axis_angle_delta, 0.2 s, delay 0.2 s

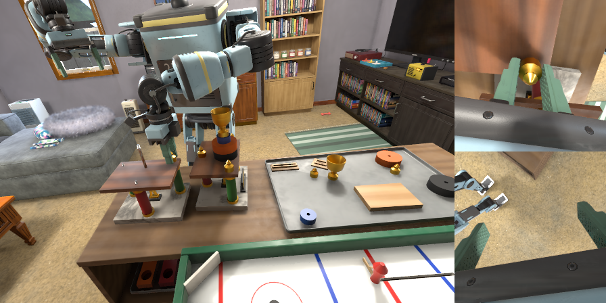R 362 -266 1200, 13 22 -97, 88 -47 1, 110. L 523 93 959, 0 0 -100, -100 -8 0, 26. Base. Camera 1020 423 1301, -82 -25 -52, -23 97 -10

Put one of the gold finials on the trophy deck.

right position: 0.0 0.0 0.0
left position: 0.0 0.0 -0.5; rotation: 0.01 -0.01 -1.00 5.5; gripper: 2.4
